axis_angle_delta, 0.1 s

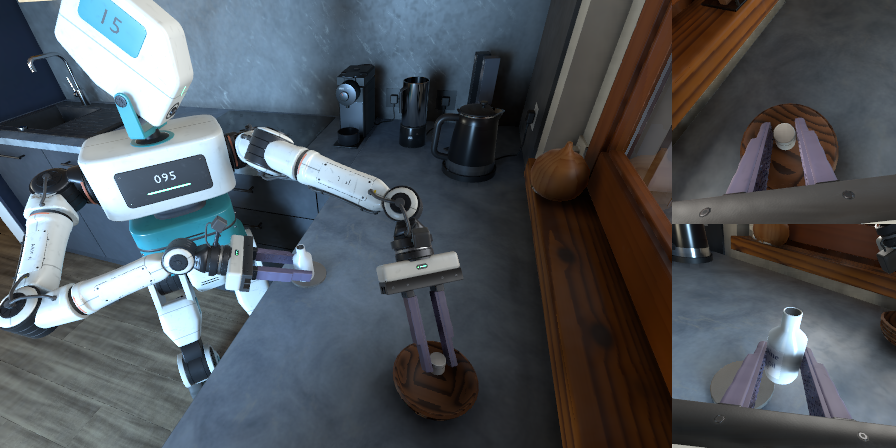R 446 227 72, 25 91 -34, 97 -26 0, 41. L 775 332 93, 69 -17 -71, -24 -97 0, 29. Camera 1010 74 613, -74 31 -59, 43 90 -6

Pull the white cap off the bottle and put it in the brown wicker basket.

right position: 0.0 0.0 0.0; rotation: 0.08 0.07 0.99 0.2; gripper: 3.1
left position: 0.1 0.0 0.1; gripper: 1.9
